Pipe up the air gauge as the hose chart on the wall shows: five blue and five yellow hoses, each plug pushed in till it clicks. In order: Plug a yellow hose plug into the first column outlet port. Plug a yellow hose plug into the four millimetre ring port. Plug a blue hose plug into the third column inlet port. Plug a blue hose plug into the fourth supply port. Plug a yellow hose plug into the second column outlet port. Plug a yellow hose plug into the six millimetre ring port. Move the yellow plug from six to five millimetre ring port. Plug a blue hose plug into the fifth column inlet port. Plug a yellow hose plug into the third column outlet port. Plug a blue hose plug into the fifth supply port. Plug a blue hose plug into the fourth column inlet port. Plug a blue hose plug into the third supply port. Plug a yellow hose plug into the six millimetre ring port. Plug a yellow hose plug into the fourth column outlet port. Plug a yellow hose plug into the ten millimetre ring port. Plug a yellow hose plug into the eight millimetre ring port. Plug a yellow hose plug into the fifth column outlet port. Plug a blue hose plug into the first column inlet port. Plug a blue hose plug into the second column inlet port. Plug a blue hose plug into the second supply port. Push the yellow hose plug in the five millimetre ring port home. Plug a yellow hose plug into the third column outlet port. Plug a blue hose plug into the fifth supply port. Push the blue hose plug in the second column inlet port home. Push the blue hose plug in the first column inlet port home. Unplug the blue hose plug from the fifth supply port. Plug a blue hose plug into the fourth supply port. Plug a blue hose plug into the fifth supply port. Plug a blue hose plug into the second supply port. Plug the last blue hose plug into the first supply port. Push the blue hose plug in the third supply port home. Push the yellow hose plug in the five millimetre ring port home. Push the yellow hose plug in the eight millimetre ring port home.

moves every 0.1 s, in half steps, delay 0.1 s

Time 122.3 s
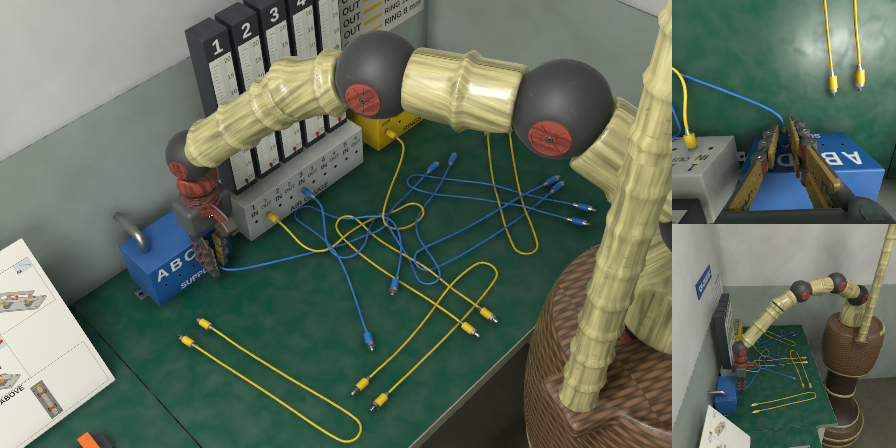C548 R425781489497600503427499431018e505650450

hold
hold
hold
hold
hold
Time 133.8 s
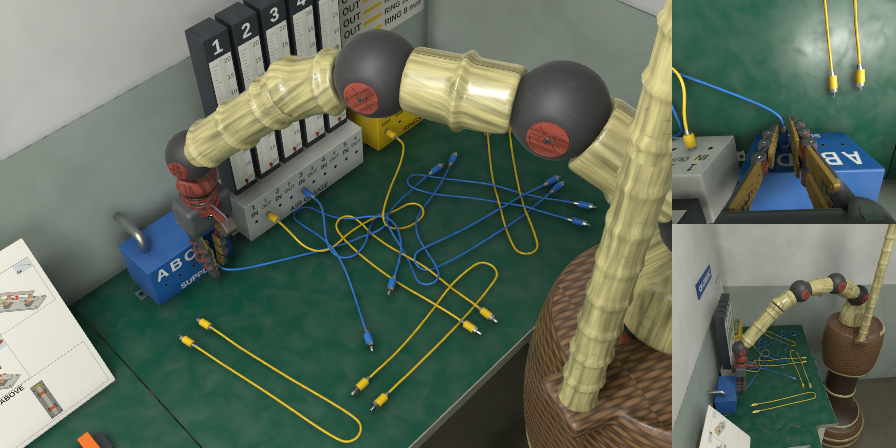C548 R425781489497600503427500431018e505649450

hold
hold
hold
hold
hold
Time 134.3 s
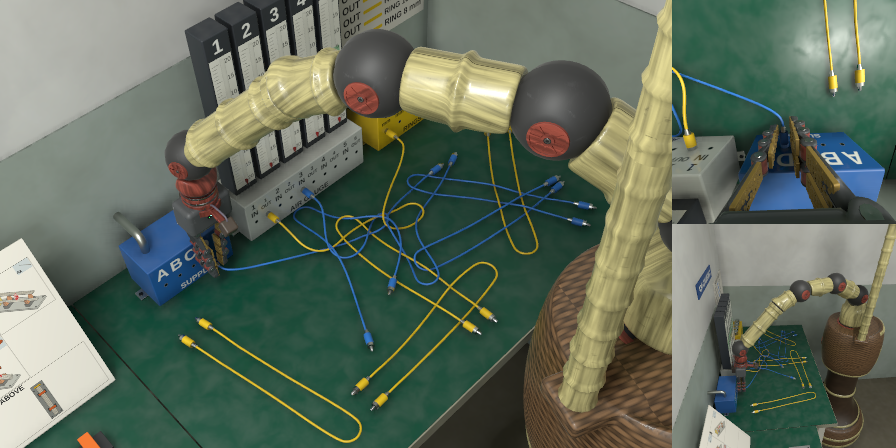C548 R425781489497600503427500431018e505649450

hold
hold
hold
hold
hold
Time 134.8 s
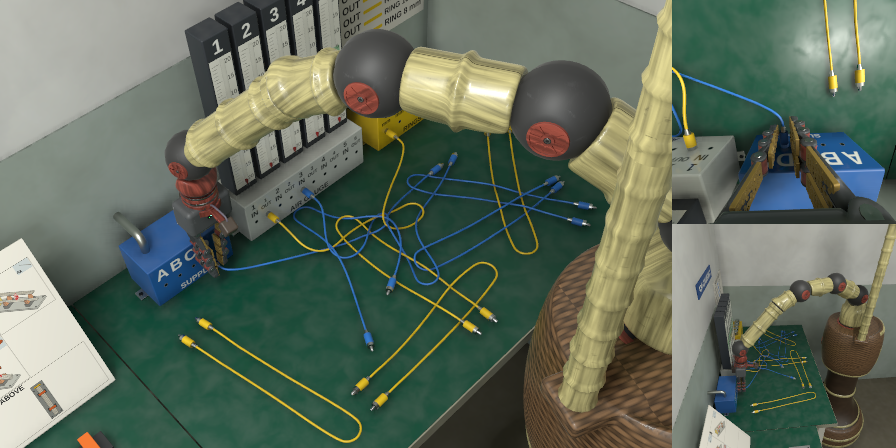C548 R425781489497600503427500431018e505649450

hold
hold
hold
hold
R503472495
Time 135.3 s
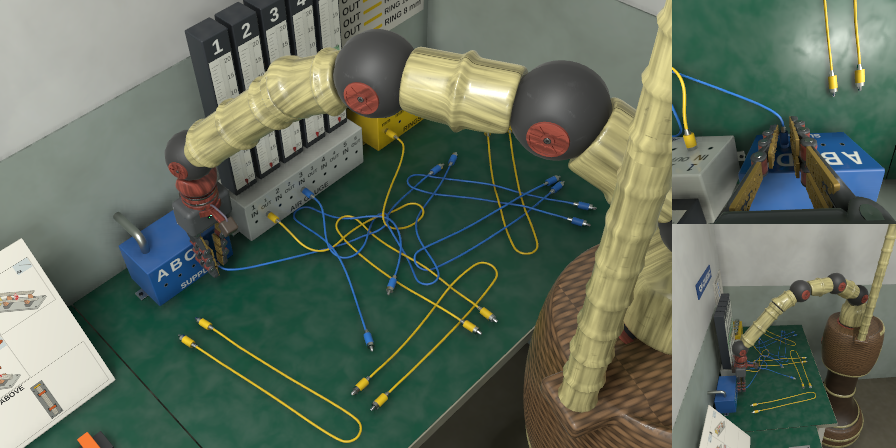C548 R425781489497600503427500431018e505649450

R501446492500498500514
R495430478
R494436460502494500500
R485452433502486500500
R478472412500480500500
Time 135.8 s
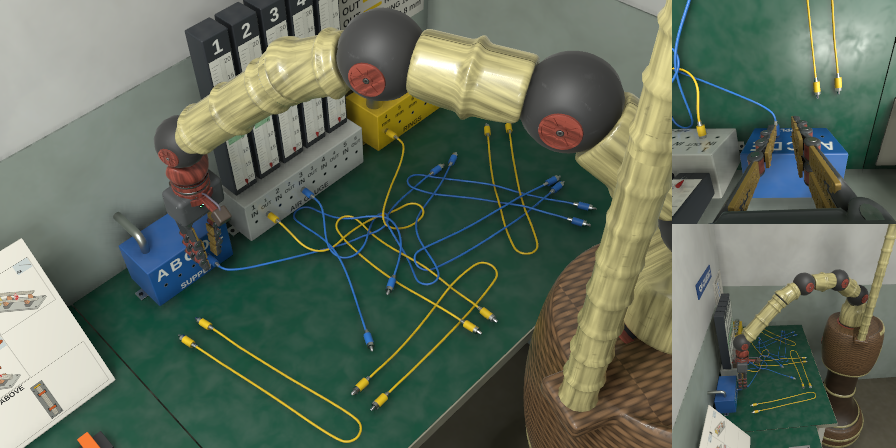C548 R423768483496600504430500429028e506640446

R477492406500482500500
R480504414500486500500
R487516439
R494520469
R500514488
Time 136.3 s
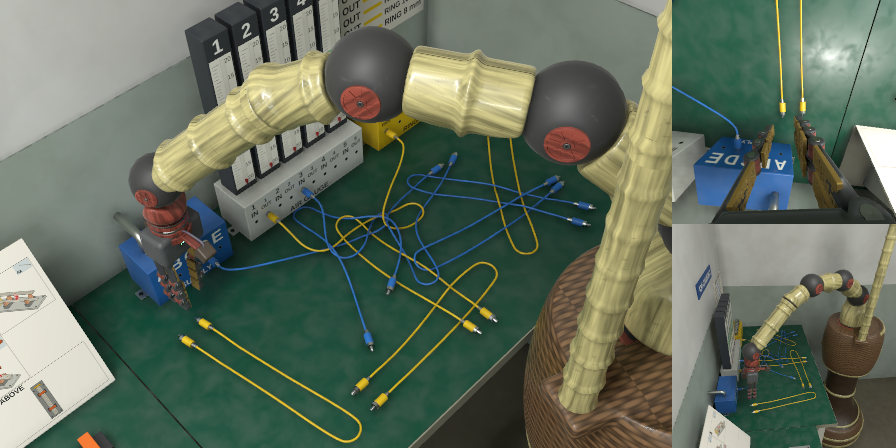C548 R417769462496600504439501421032e503638435

hold
R504494497500498502500
hold
hold
R502496500
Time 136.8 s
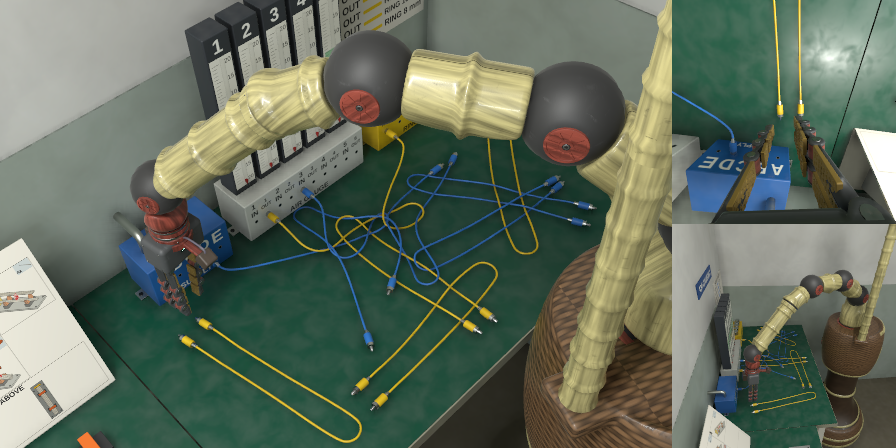C548 R417771461495600503440500420032e503639434

hold
hold
hold
hold
hold
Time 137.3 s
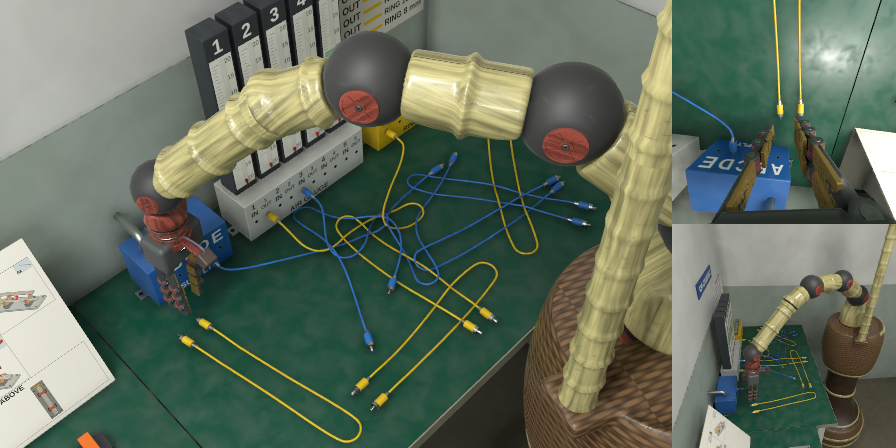C548 R417771461495600503440500420032e503639434

hold
hold
hold
hold
hold
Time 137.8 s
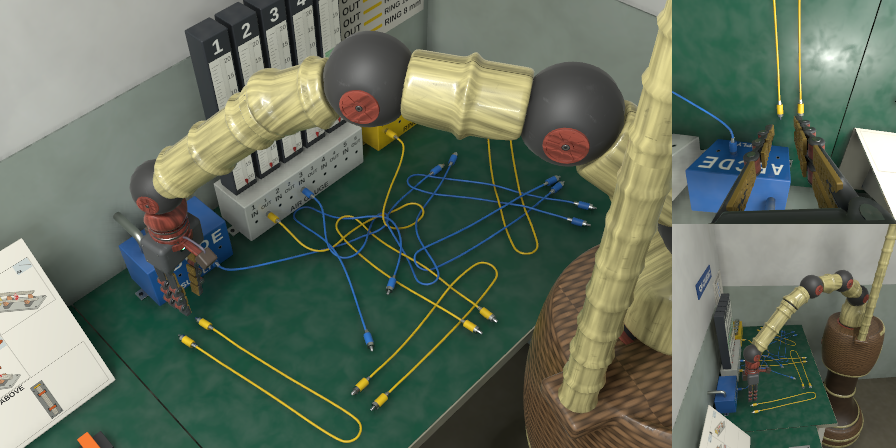C548 R417771461495600503440500420032e503639434

hold
hold
hold
hold
hold
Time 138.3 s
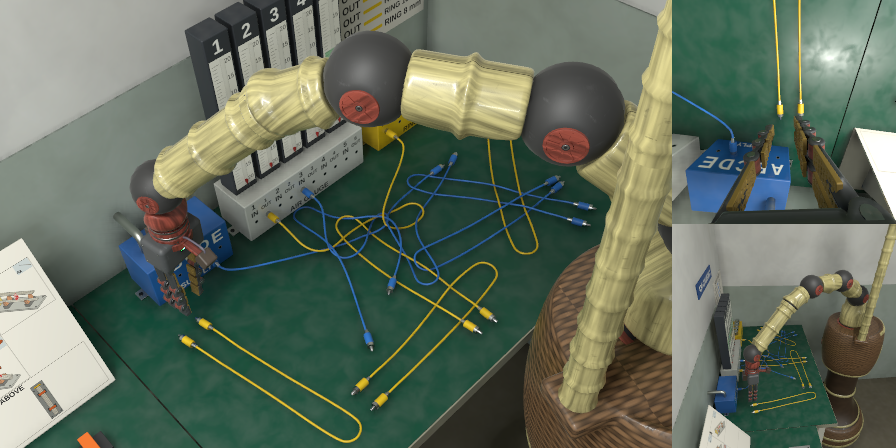C548 R417771461495600503440500420032e503639434

hold
hold
R510514497500500500494
R517532494
R525546492
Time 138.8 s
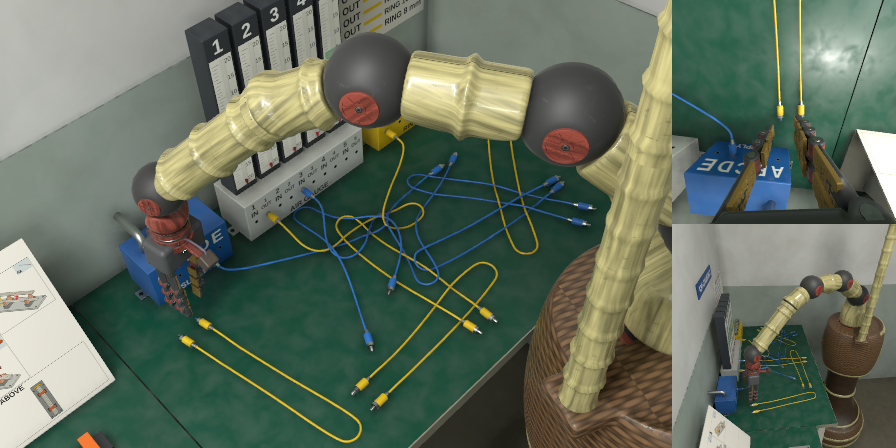C548 R418773461496600503440500420032e503640434

R525550492
R521554493498500500500
R518550496
R512540496
R506526497
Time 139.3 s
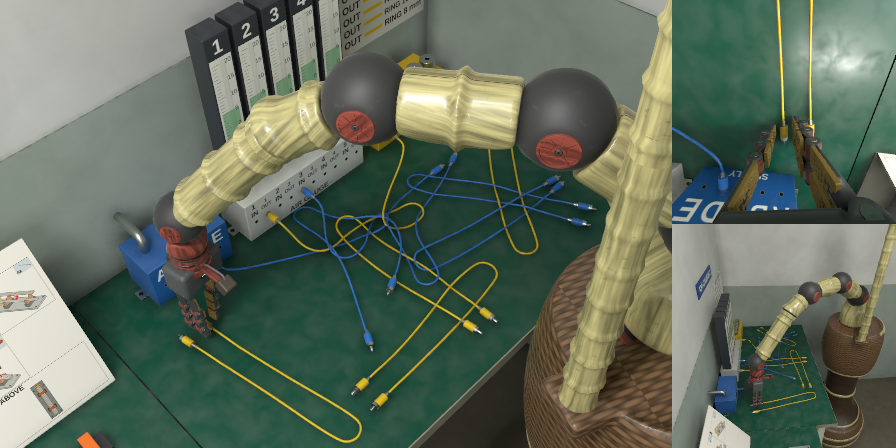C548 R423788460496600502440500420026e501647435

R504512497
R502500500
hold
R502498500500500500474
hold
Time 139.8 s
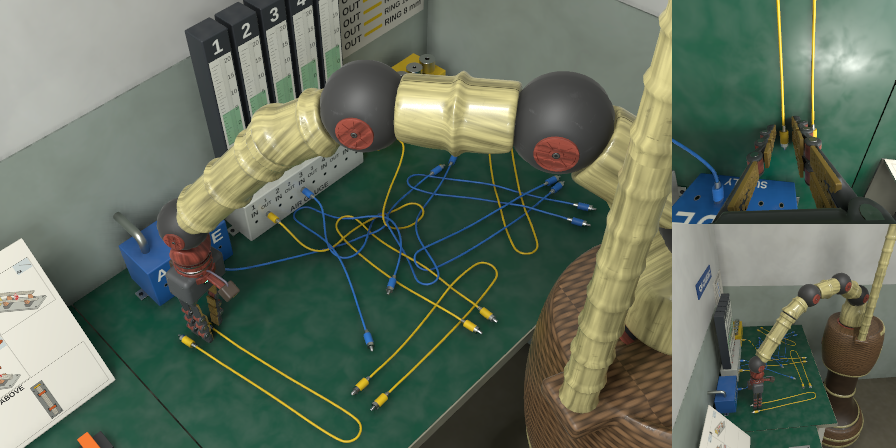C548 R423791460496600502440499420026e501650435

hold
hold
hold
hold
hold
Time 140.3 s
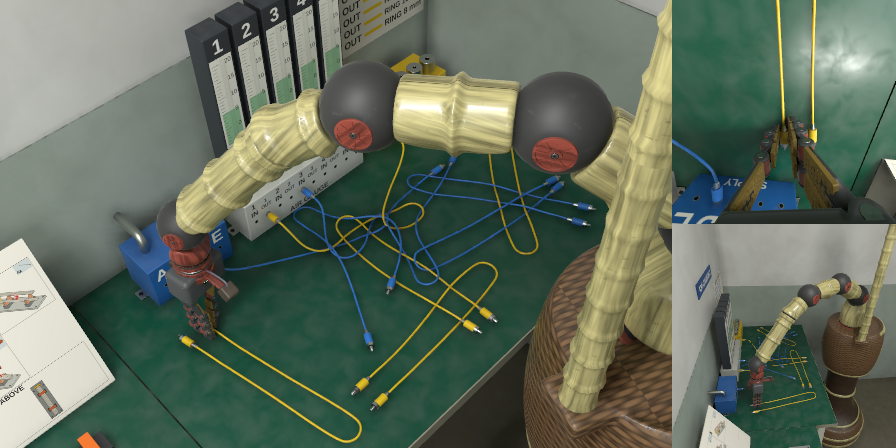C548 R423791460496600502440499420013e501650435

hold
hold
hold
hold
hold
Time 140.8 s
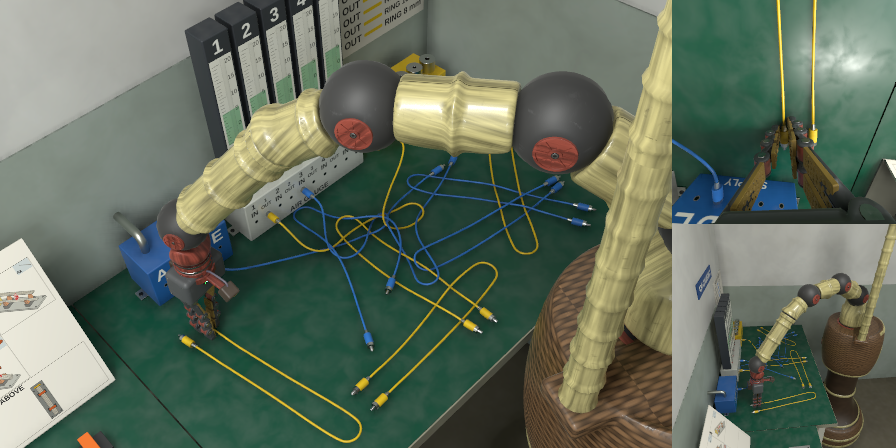C548 R423791460496600502440499420012e501650435

hold
R506470503
R511442509
R519412524500502502500
R536404537500504500500
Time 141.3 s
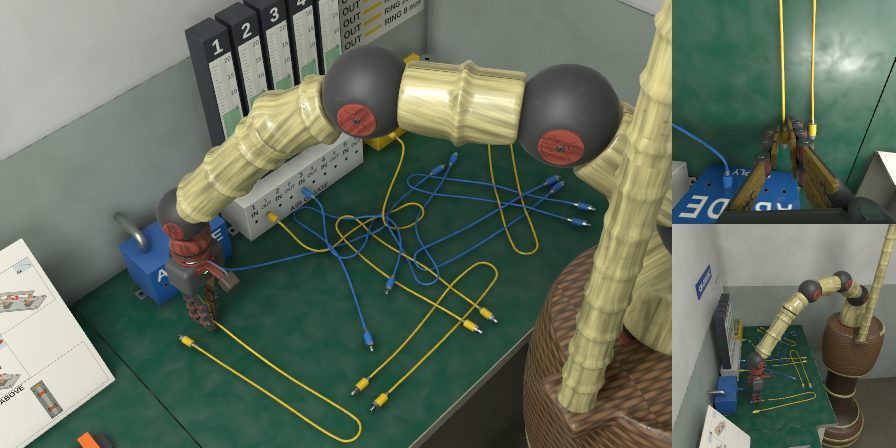C548 R424783461495600502440499420012e502645435

R551414558500506498500
R565440576500506498500
R573470589500506498500
R578486592502508498500
R580496592502508498500
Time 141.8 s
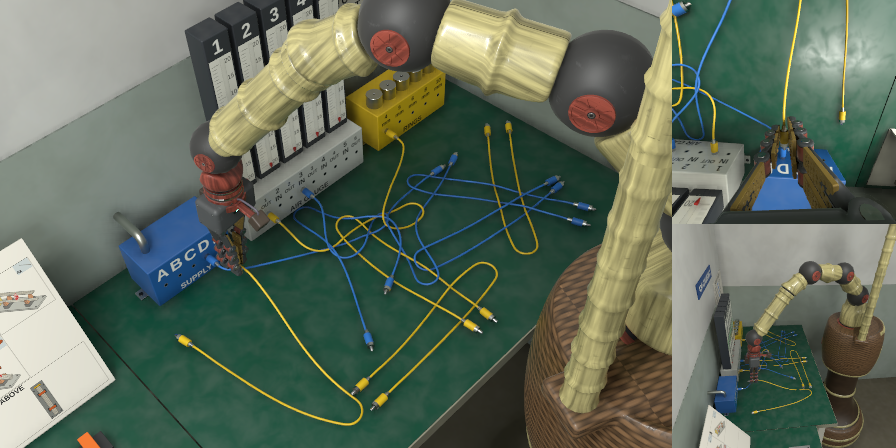C548 R440768480495600502436499424012e513627444

R580496592502508500500
R582496592500508500500
R580496594500508500500
R576506594502508498500
R565520592502506498500
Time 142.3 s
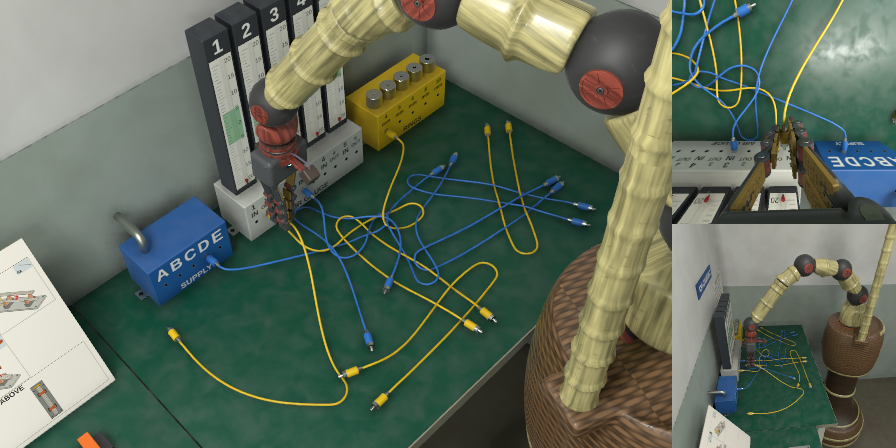C548 R461768505495600503430498429012e524624458

R541540577502504500500
R518554558502504500500
R502550532
R494532515
R495514505
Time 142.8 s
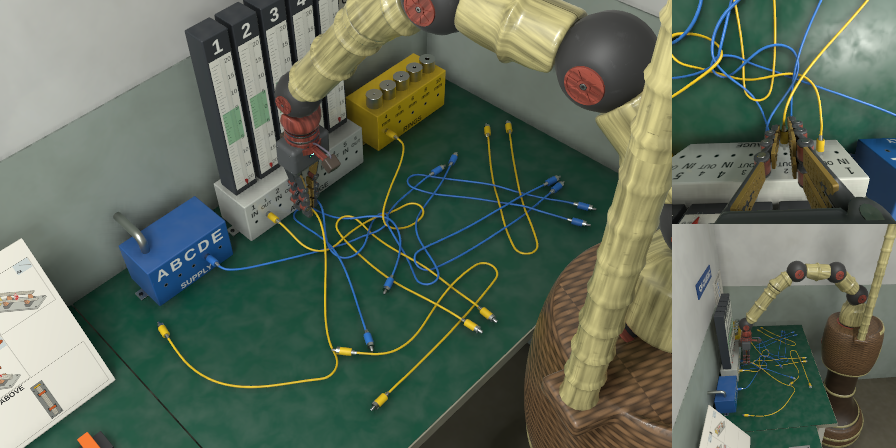C548 R468780522497600503427499431012e527634470

R498504500
hold
hold
hold
hold
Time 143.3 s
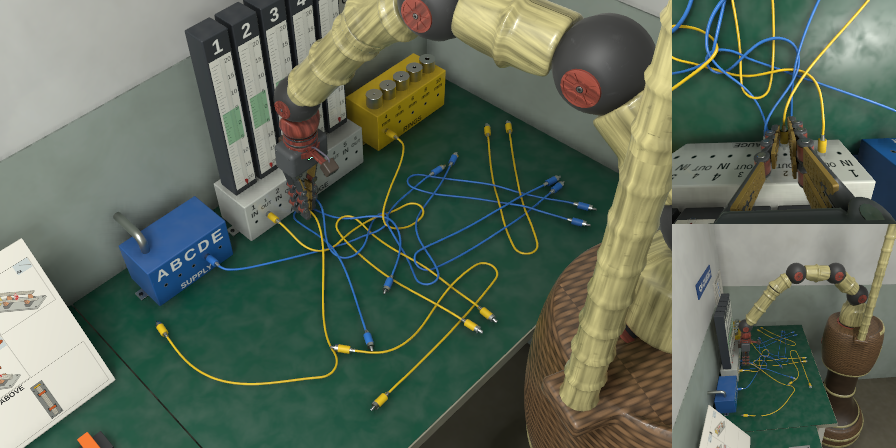C548 R468782522496600504427500431012e526637471

hold
hold
hold
hold
hold
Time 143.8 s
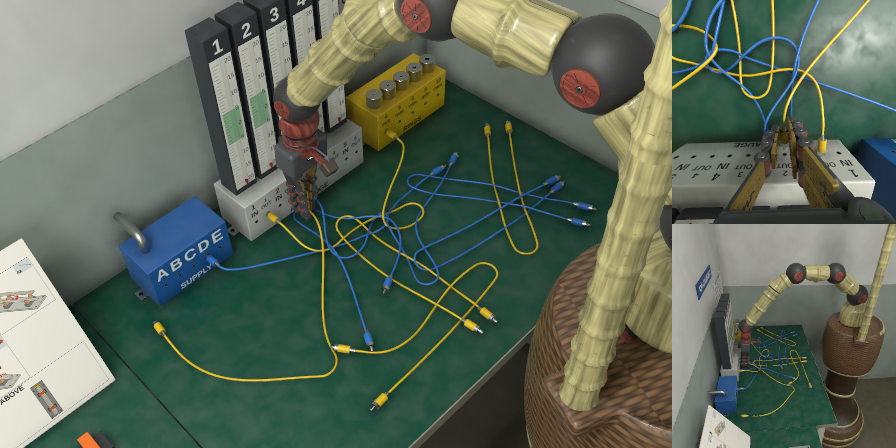C548 R468782522496600504427500431012e526637471

hold
hold
R498496502
R495494507500498500500
R493494509
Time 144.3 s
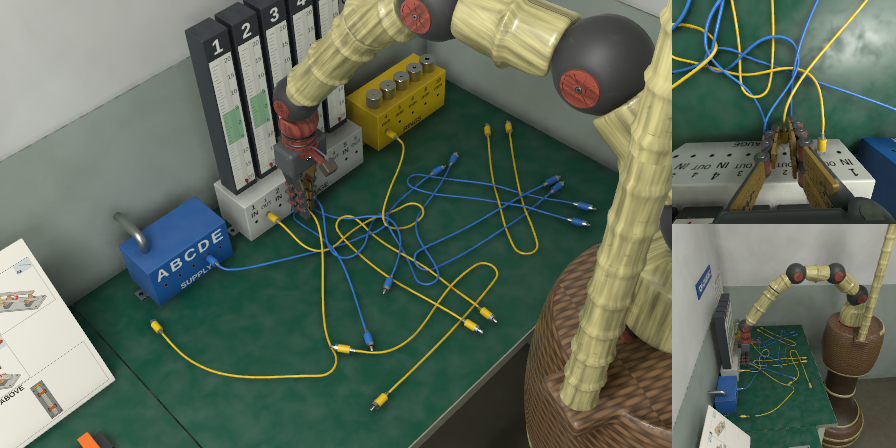C548 R467781523496600504427500431012e526637471

R493496509
R493496509
R488492514
R484492516
R482490519
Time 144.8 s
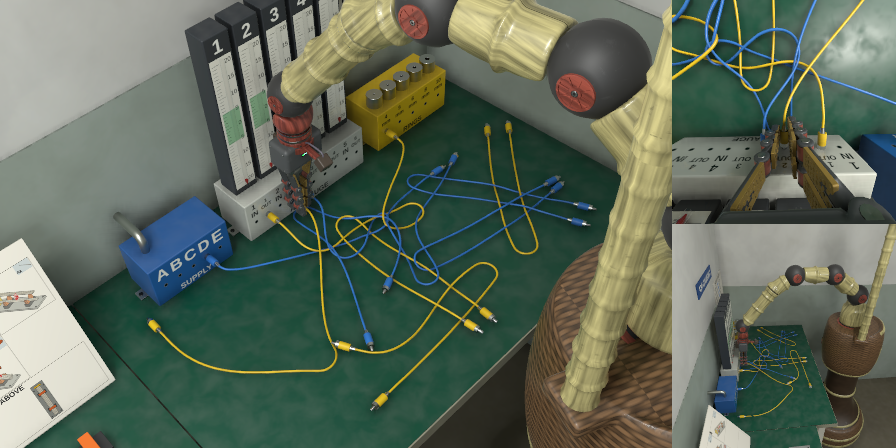C548 R465781525498600502428500431012e525640472

R484490518
R490492514
R498492502
R503494495
R505494495
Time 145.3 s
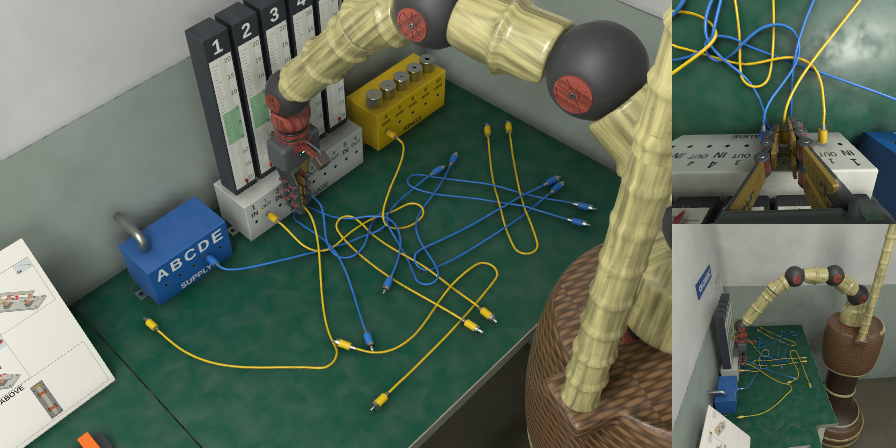C548 R464781526497600503428500431012e524641472

R505494495
R505494495
hold
hold
hold
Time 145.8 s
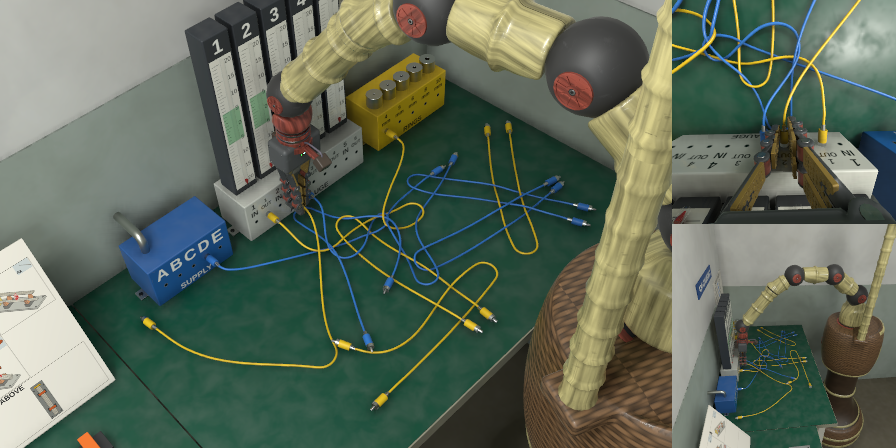C548 R464782526496600504428500431012e525639472

hold
hold
R505494495500500500510
R505494495500500500506
hold
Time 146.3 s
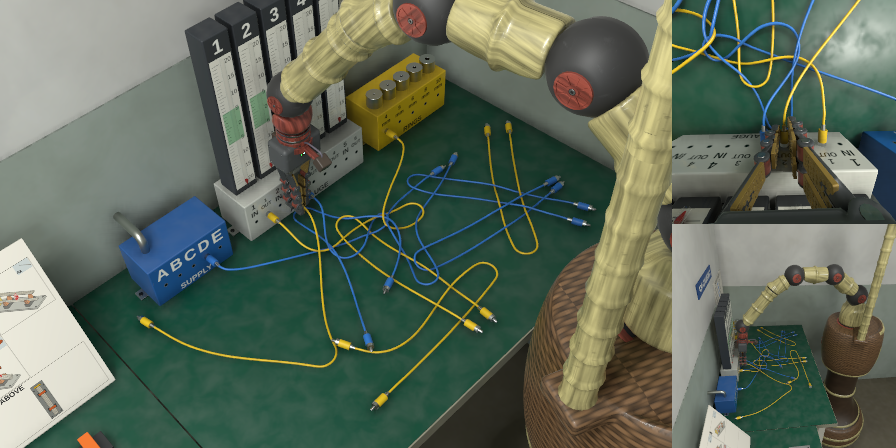C548 R464782526496600504428500431012e525639472

hold
hold
hold
hold
hold
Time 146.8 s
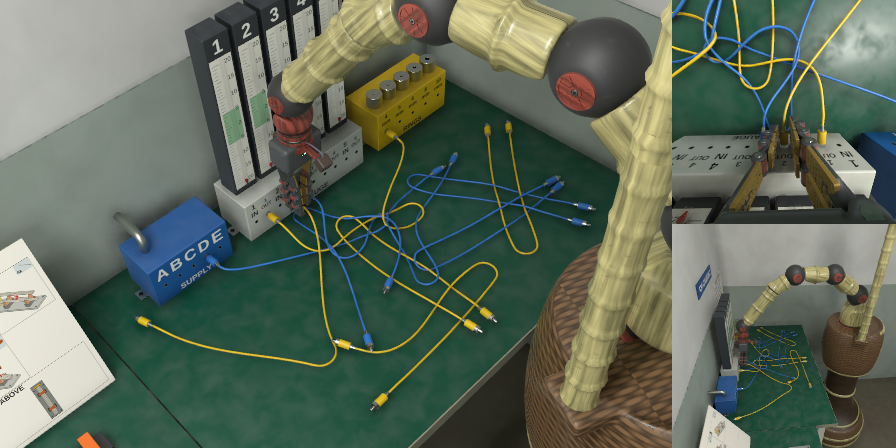C548 R465781525496600504428500431018e525639472

hold
hold
hold
hold
hold
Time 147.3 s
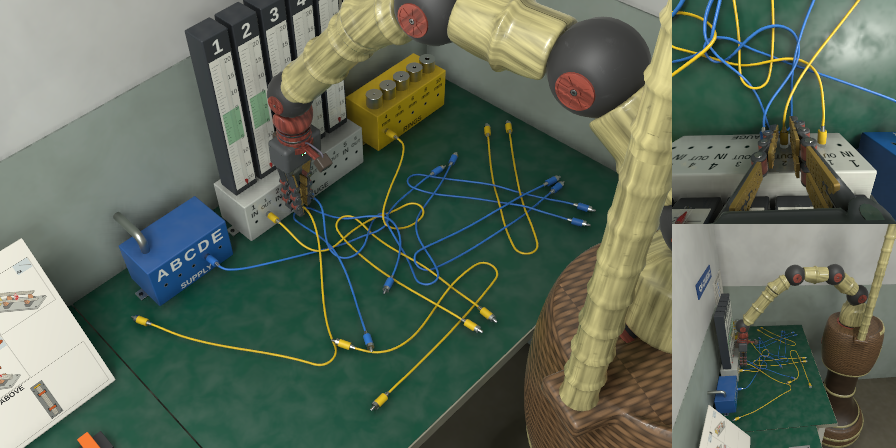C548 R465781525496600504428500431018e525639472

hold
hold
hold
hold
hold
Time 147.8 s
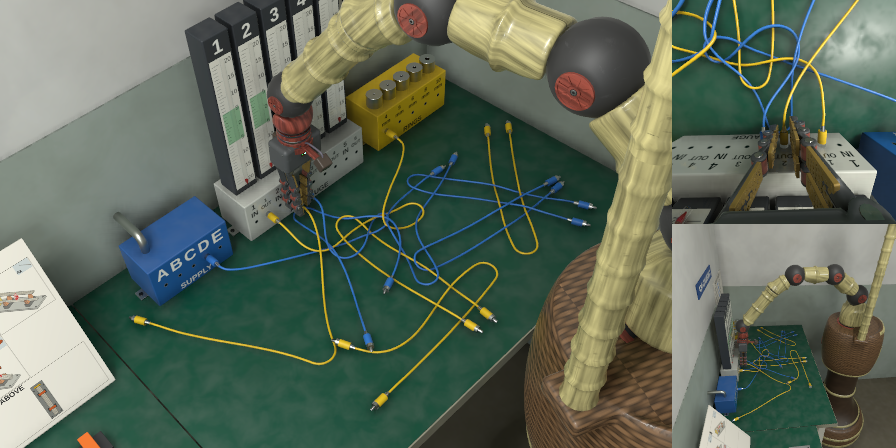C548 R465781525496600503428500431018e525639472

hold
hold
hold
hold
hold
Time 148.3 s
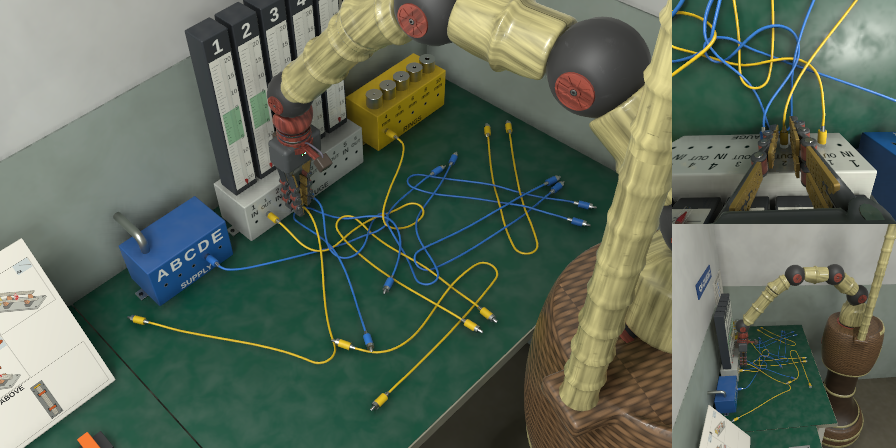C548 R465781525496600503428500431018e525639472

hold
hold
hold
hold
hold
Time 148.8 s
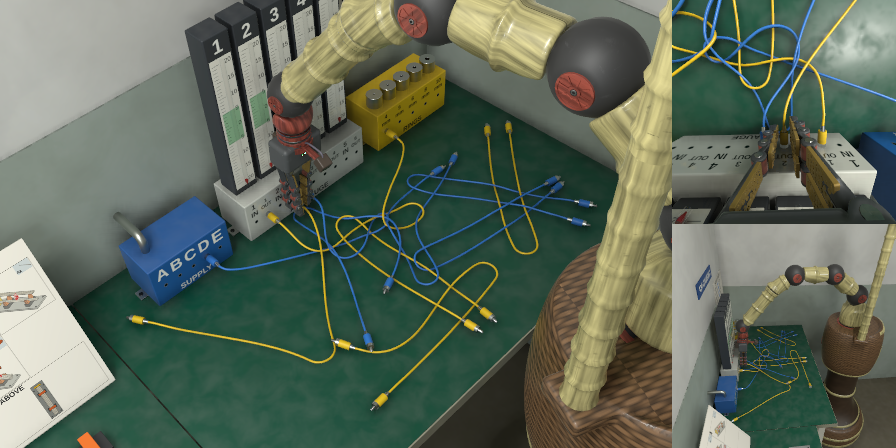C548 R465781525496600503428500431018e525639472

hold
hold
hold
hold
hold
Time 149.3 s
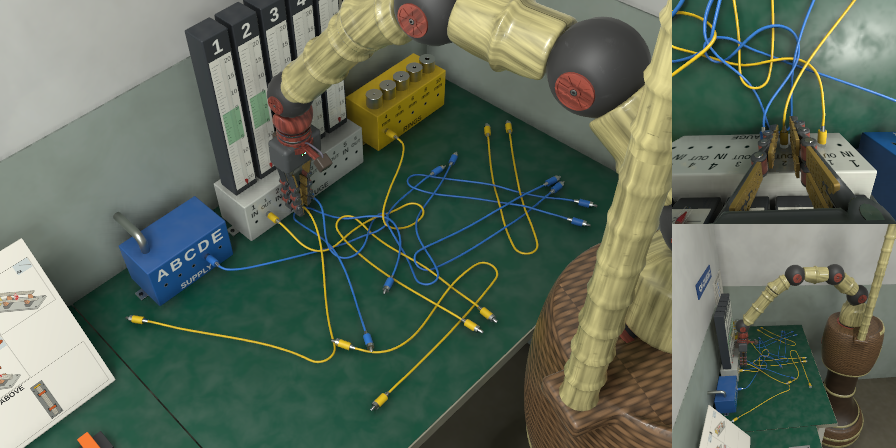C548 R465781525496600503428500431018e525639472

hold
hold
hold
hold
hold
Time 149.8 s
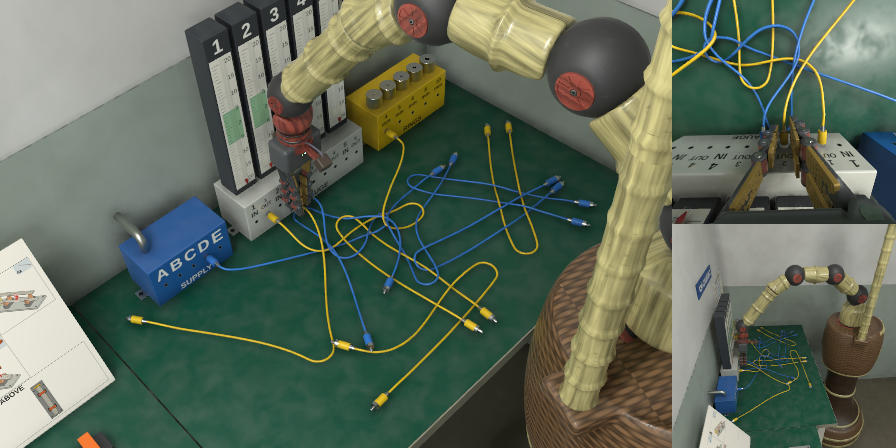C548 R465781525496600503428500431018e525639472

hold
hold
hold
hold
hold
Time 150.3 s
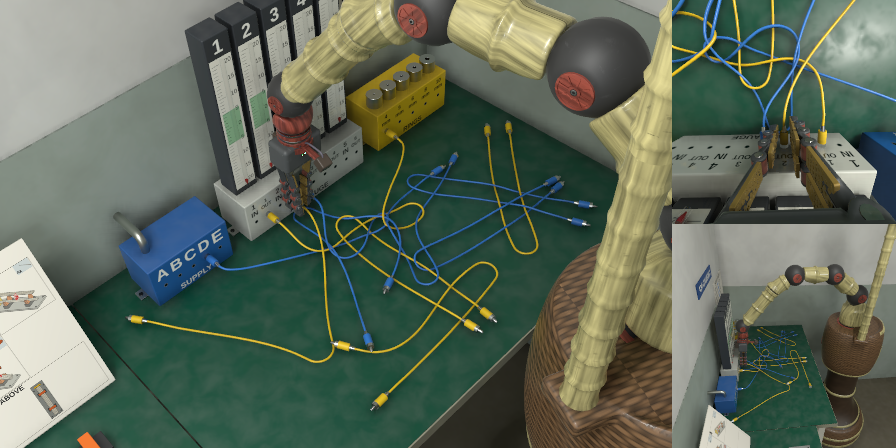C548 R465781525496600503428500431018e525639472

hold
hold
hold
hold
hold
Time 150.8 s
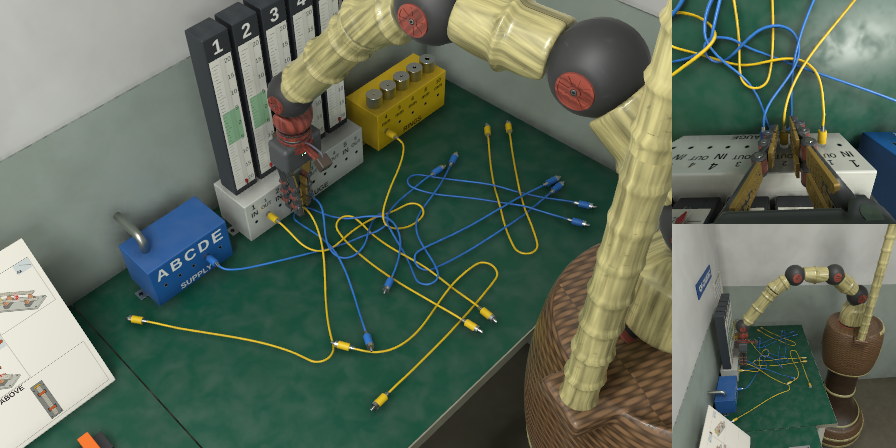C548 R465781525496600503428500431018e525639472

hold
hold
hold
hold
hold
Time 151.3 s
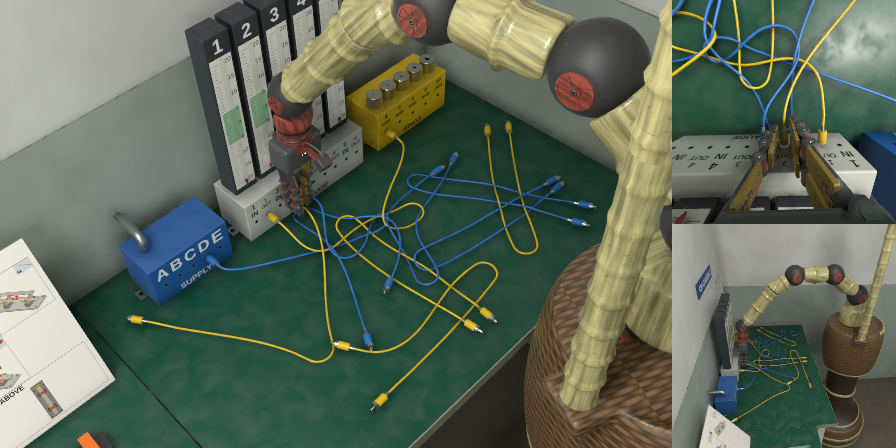C548 R465781525496600503428500431018e525639472

hold
hold
hold
hold
R503472495
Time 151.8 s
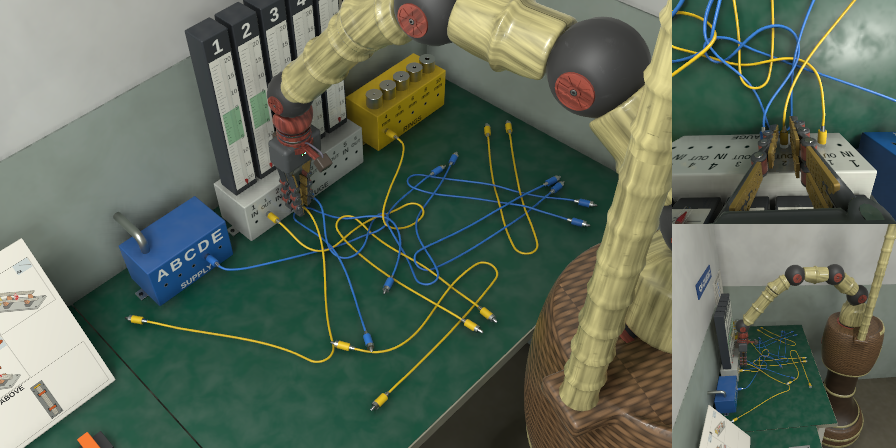C548 R465781525496600503428500431018e525639472

R505446489500500500514
R508430471500498500500
R517434445500494500500
R521452416500490500500
R524474396498488498500
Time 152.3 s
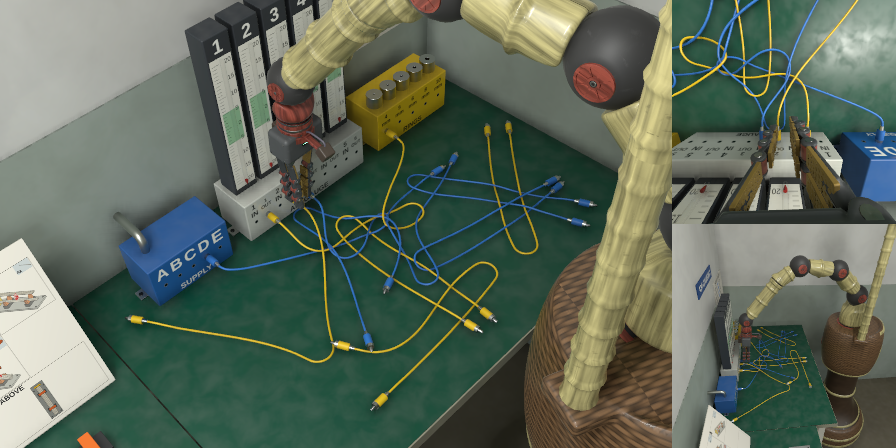C548 R467768517496600504430500429020e528627466

R526490385498486498500
R526494385500484500500
R528498385500482500500
R530498385498482498500
R528496385498484498500
